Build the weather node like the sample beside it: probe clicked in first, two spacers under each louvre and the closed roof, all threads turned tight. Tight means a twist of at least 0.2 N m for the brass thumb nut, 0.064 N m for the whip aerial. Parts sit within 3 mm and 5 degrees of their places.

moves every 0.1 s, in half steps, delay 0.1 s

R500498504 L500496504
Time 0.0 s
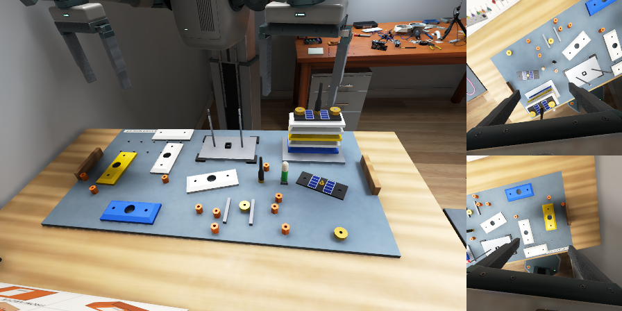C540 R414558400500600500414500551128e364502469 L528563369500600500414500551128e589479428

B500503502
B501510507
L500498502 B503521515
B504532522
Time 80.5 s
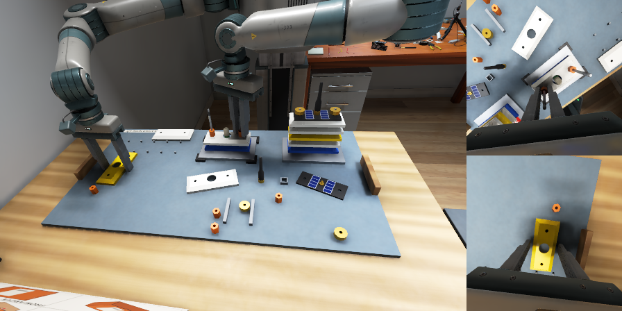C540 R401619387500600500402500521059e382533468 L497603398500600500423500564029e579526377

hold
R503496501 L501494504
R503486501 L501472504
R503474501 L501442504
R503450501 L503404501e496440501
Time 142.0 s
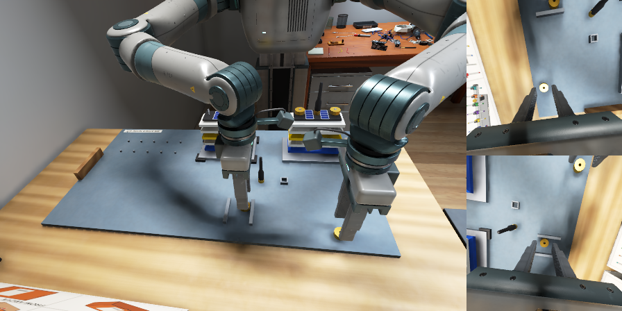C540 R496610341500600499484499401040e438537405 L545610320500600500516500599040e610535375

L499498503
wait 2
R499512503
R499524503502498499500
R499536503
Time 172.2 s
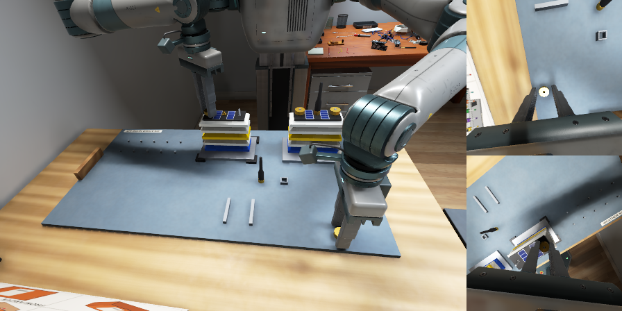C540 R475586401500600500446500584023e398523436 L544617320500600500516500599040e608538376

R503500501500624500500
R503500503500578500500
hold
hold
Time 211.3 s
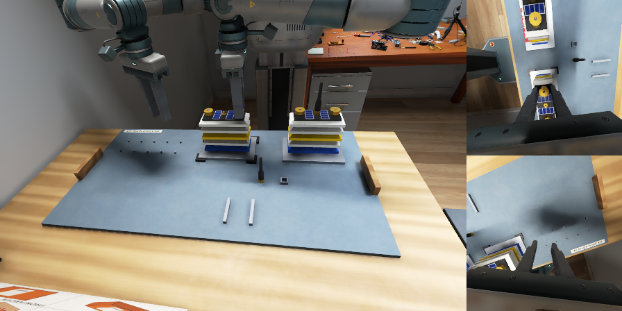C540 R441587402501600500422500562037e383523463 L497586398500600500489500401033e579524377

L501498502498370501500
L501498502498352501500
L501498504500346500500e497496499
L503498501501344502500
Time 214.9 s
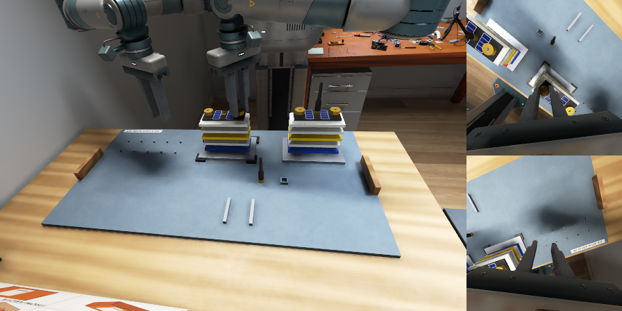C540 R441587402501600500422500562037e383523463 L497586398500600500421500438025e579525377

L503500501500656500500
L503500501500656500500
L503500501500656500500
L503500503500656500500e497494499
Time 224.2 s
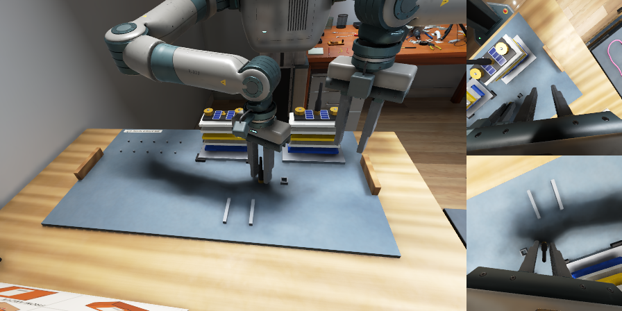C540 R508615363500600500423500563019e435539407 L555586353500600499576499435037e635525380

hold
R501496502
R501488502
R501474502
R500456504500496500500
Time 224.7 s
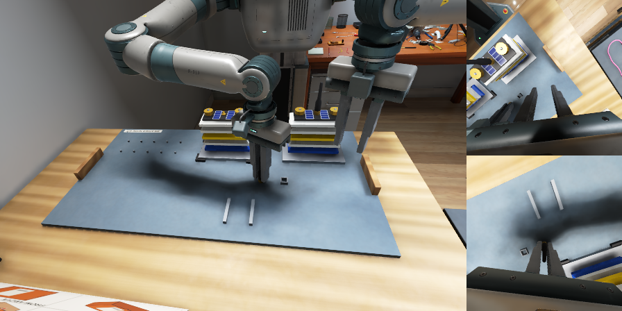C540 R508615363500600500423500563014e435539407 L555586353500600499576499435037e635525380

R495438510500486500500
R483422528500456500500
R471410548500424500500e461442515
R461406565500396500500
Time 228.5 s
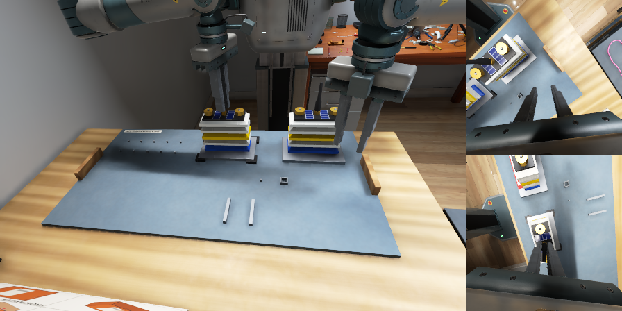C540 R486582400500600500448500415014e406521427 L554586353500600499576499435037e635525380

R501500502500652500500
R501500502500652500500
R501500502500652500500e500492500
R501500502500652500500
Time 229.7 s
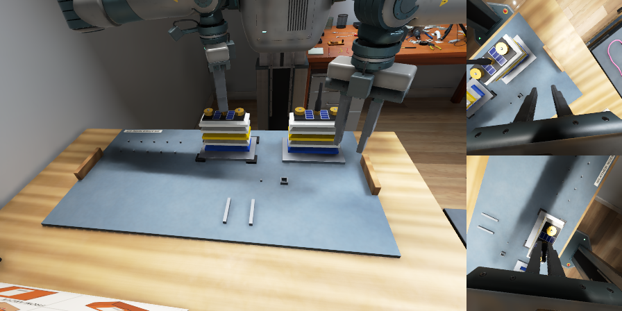C540 R486582400500600500491500600014e406518427 L555586353500600499576499435037e635525380

hold
hold
R501500502500500500510
R501500502500500500509
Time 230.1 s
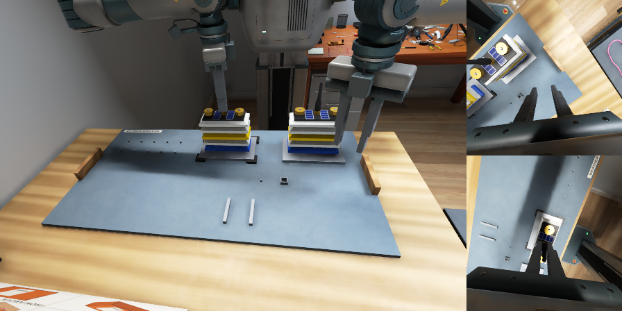C540 R486582400500600500499500600014e406518427 L555586353500600499576499435037e635525380

hold
hold
R501498502500496500500
R501498504500460500500
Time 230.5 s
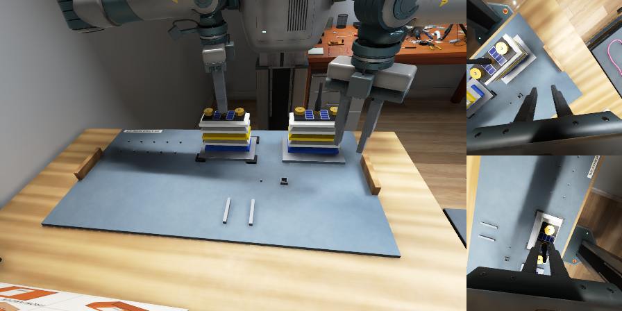C540 R486583400500600500499500600023e406518427 L554586353500600499576499435037e635525380

R501498502500414500500
R501496502500374500500e503504497
R501496502498354501500
R501496502498346501500
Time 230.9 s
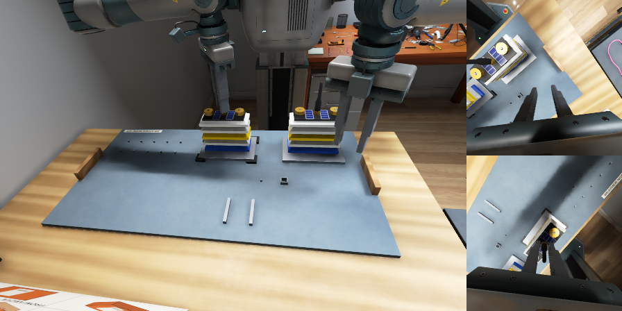C540 R486582400500600500456500590023e406519427 L554586353500600499576499435037e635525380

R501500504500344500500
R501500504500344500500
R501500502500344500500
R501498502500344500500
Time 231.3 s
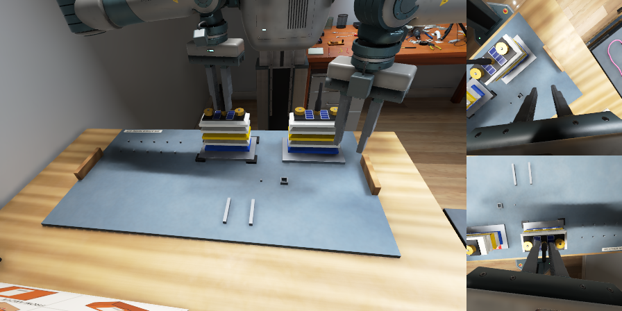C540 R486582400500600500407500537023e406520427 L554586353500600499576499435037e635524380

R501498502500342500500e500502500
R501498502500342500500
R501498502500342500500
R501496502498344501500
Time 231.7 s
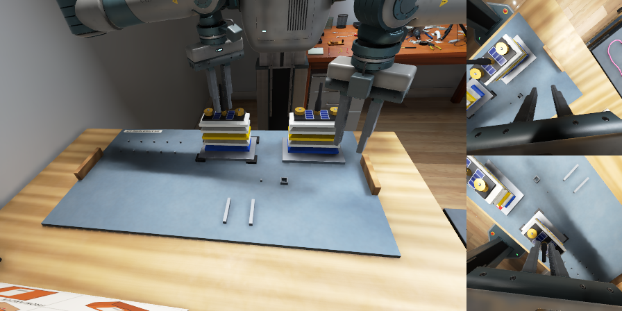C540 R486583400501600500416501445023e406521427 L555586353500600499576499435037e635525380

R501498502498344501500
R501498502498344501500
R501498502500342500500
R501498502500342500500e503508497
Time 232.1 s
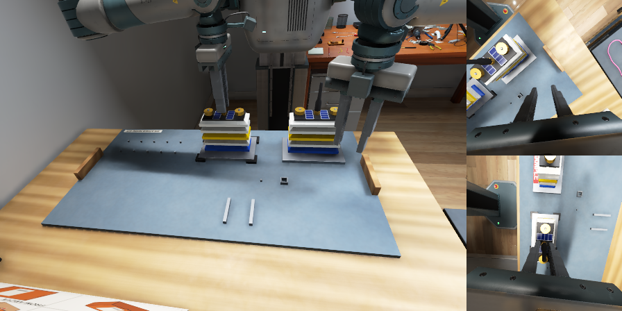C540 R486582400500600500486500401023e406522427 L554586353500600499576499435037e635525380

R501500502500344500500
R501500502498344501500
R501500502498344501500
R501498504498342501500e501502497
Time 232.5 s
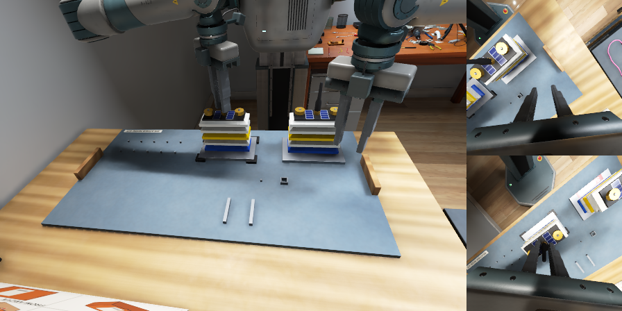C540 R486583400500600500565500424023e406523427 L554586353500600499576499435037e635525380

R501498502500342500500
R501498502500344500500
R501498502500344500500
R501498502500344500500
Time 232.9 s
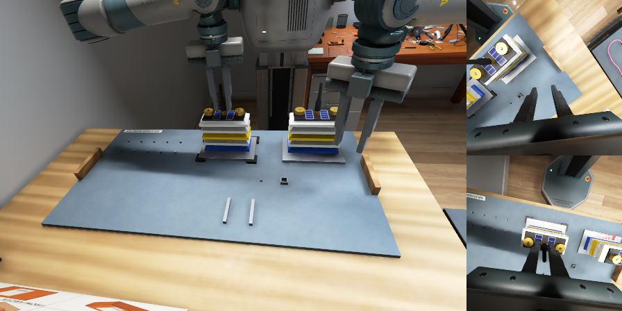C540 R486582399500600500600500499023e406524427 L555586353500600499576499435037e635525380

R501498504500342500500
R501498504500342500500e501504497
R501498502500368500500 Le498500501
R501498502500414500500e498498501
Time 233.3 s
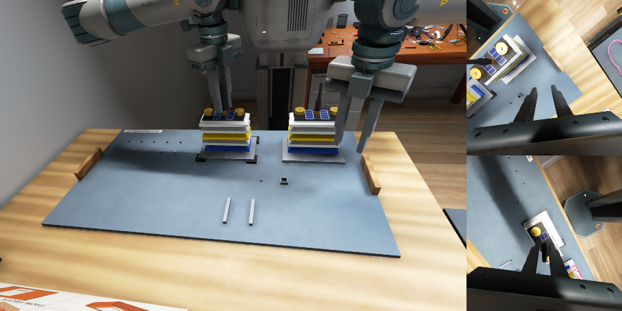C540 R486583400500600500566500575023e406526427 L554586353500600499576499435037e635525380

R501498502500458500485
hold
hold
hold
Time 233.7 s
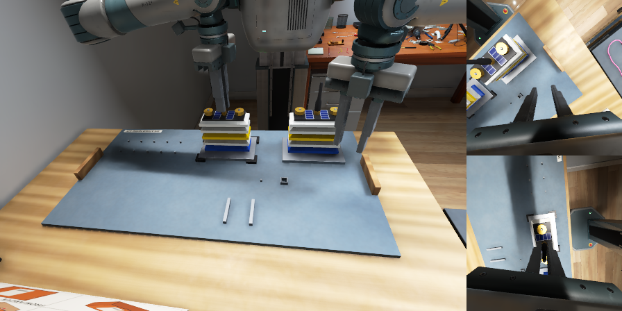C540 R486582400500600500544500590014e406525427 L555586353500600499576499435037e635525380

R501498502500526500500
R501498502500572500500
R501498502500616500500
R501498502500642500500
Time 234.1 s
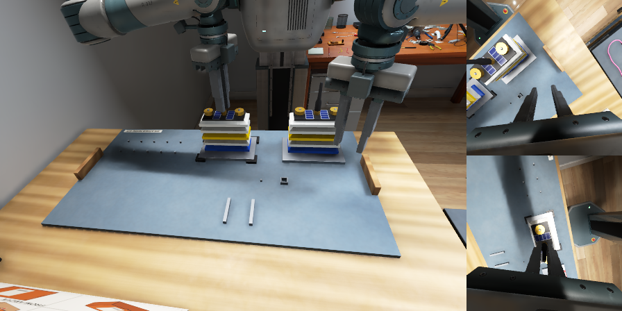C540 R486582400500600500554500584014e406525427 L555586353500600499576499435037e635525380

R501498502500652500500
R501498502500656500500
R501500502500656500500e498492501
R501500502500656500500
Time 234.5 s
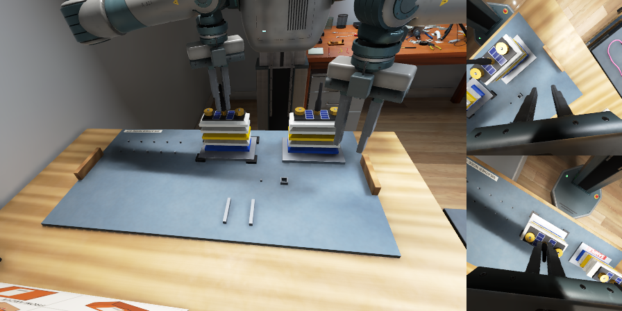C540 R486582400500600500599500511014e406525427 L554586353500600499576499435037e635525380

R501500502500656500500
R501500502500658500500
R501500502500658500500
R501500502500658500500
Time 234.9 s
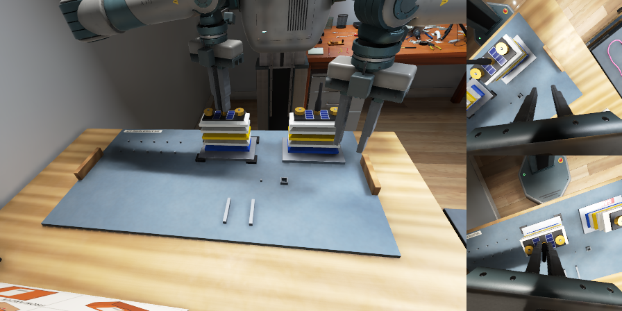C540 R486582400500600500581500441014e406523427 L555586353500600499576499435037e635525380

R501500502500658500500e504490499
R501500502500656500500
R501500502500656500500
R501500502500656500500
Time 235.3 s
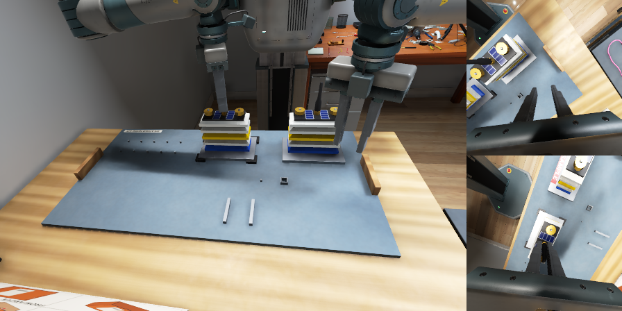C540 R486582400500600500497500400014e406522427 L554586353500600499576499435037e635525380

R501500502500658500500
R501500502500658500500
R501500502500658500500
R501500502500658500500e500492500
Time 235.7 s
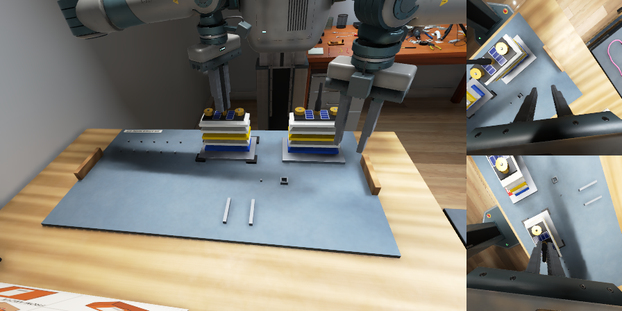C540 R486583400500600500430500428014e406521427 L555586353500600499576499435037e635525380

R501500502500658500500
R501500502500656500500
R501500502500656500500
R501500502500656500500
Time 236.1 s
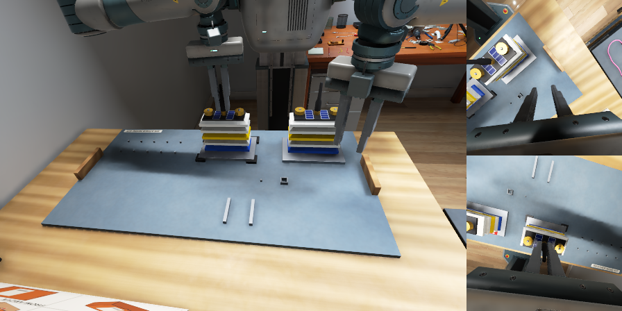C540 R486583400500600500401500516014e406520427 L555586353500600499576499435037e635525380

R501500502500658500500e500494500
R501500502500658500500
R501500502500658500500
R501500502500644500500
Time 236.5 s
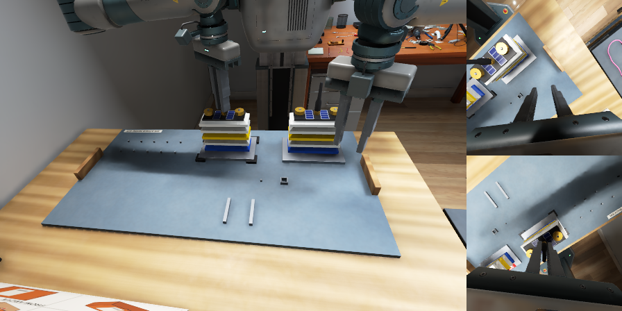C540 R486583400500600500439500579014e406519427 L554586353500600499576499435037e635525380

R501500502500600500500
hold
R501500502500520500500
hold
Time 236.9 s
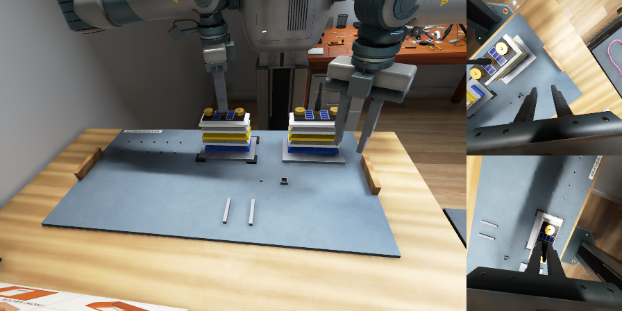C540 R486583400500600500497500600014e406518427 L555586353500600499576499435037e635525380

hold
hold
R501500502500500500510
R501500502500500500509
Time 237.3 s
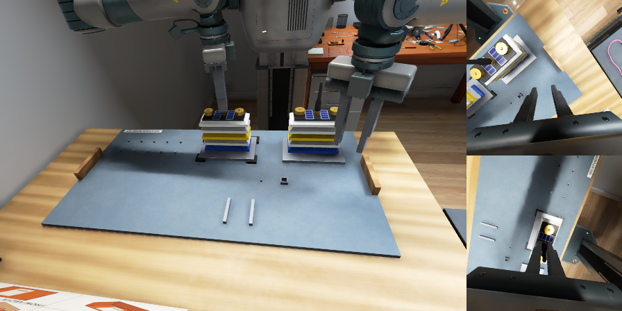C540 R486583400500600500500500600014e406518427 L555586353500600499576499435037e635525380

hold
hold
R501496502500498500500
R501496502498466501500
R501498502498420501500e498498501
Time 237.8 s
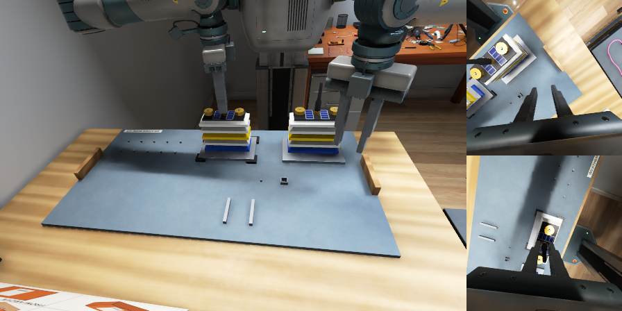C540 R486583400500600500500500600023e406519427 L554586353500600499576499435037e635525380

R501498502500376500500
R501498502500354500500
R501498502500346500500
R501498502500344500500
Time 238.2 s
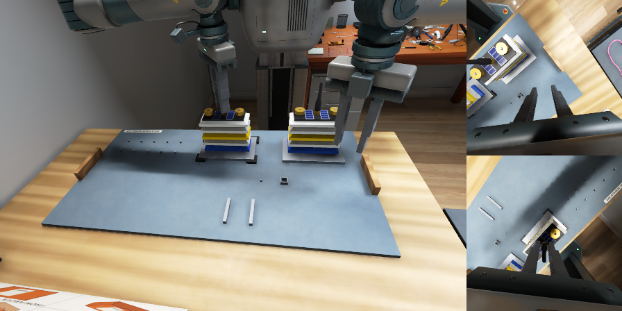C540 R486583400500600500459500591023e406519427 L555586353500600499576499435037e635525380

R499500503500344500500
R501500504500342500500e501506497
R501500504500342500500
R501498504498342501500
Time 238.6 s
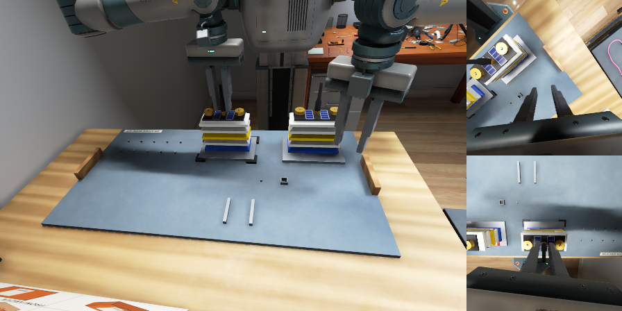C540 R486583400500600500405500530023e406521427 L554586353500600499576499435037e635525380

R501500504498344501500
R501498502498344501500
R501498502501344502500
R501498502501342502500
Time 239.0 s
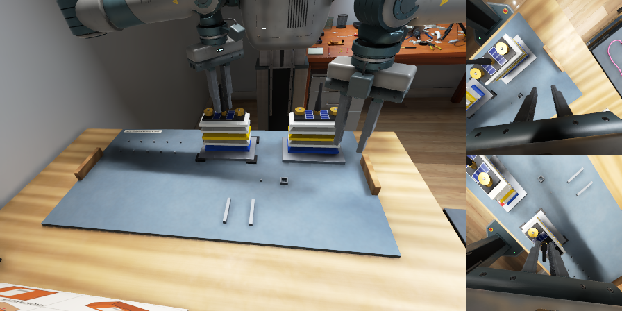C540 R486583400500600500421500439023e406521427 L554586353500600499576499435037e635524380

R501498502500342500500
R501498502500342500500
R501498502500344500500
R501498502498344501500
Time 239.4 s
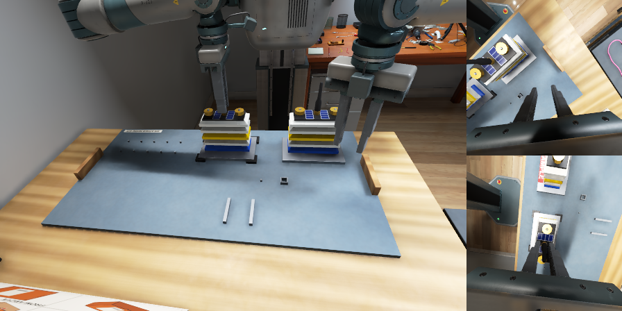C540 R486583400500600500494500400023e406523427 L555586353500600499576499435037e635524380

R501498502498344501500
R501498502500342500500
R501498502500342500500e499502498
R501498502500342500500
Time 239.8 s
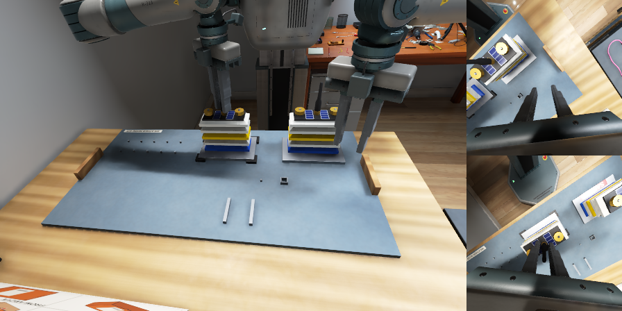C540 R486583400500600500571500430023e406524427 L555586353500600499576499435037e635524380

R501498502500342500500
R501496502500344500500
R501498502500344500500
R501500504500344500500e498504501
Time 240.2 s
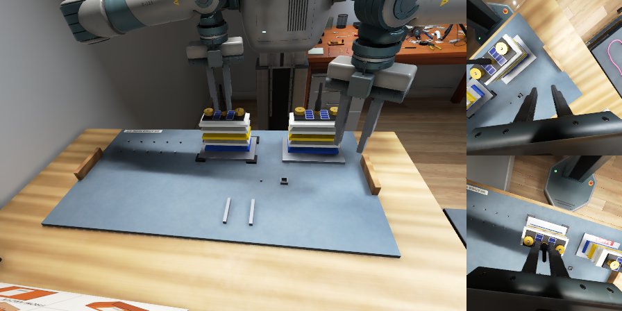C540 R486583399500600500600500508023e406524427 L555586353500600499576499435037e635525380

R501500502500342500500
R501498502500364500500
R501498502500408500500
R501498502500454500485
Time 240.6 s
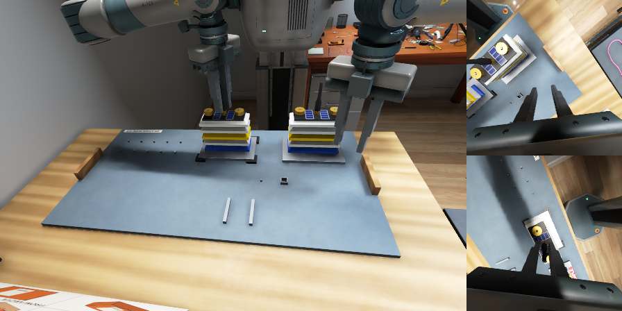C540 R486583400500600500561500579023e406525427 L554586353500600499576499435037e635525380

hold
hold
hold
R501498502500522500500
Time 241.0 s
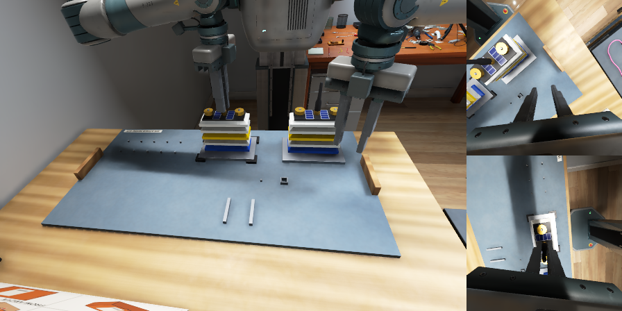C540 R486583400500600500544500590014e406525427 L554586353500600499576499435037e635525380

R501498502500566500500
R501498502500610500500
R501498502500640500500
R501498502500652500500
